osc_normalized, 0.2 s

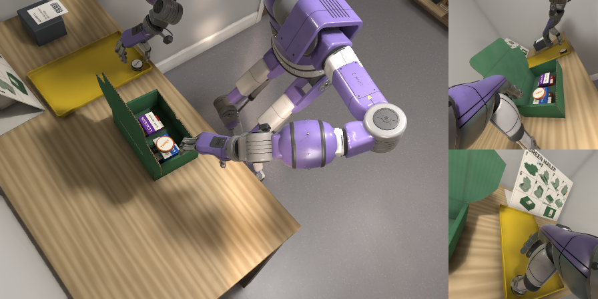R 468 -148 94, 1 0 -100, 94 -35 0, 50, tips 15 14 124, 21 79 125, 4 80 125, -12 80 121. L 430 291 153, 11 -13 -99, -65 74 -17, 96, tips 15 13 123, 21 -102 125, 4 -107 125, -13 -107 122. Base. Camera 758 765 1201, -32 -39 -87, -88 45 13

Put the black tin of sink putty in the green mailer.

[-0.101, -0.166, -0.105, 0.006, -0.006, -0.135, -0.06, 0.000, 0.000, 0.000, 0.000, 0.000, 0.000, 0.000, 0.000, 0.000, 0.000, 0.000, 0.000, 0.000, 0.000, 0.000, 0.000, 0.000, 0.000, -1.00, 0.000, 0.000, 0.000, 0.000, 0.000, 0.000, 0.000, 0.000, 0.000, 0.000, 0.000, 0.000, 0.000, 0.000, 0.000]
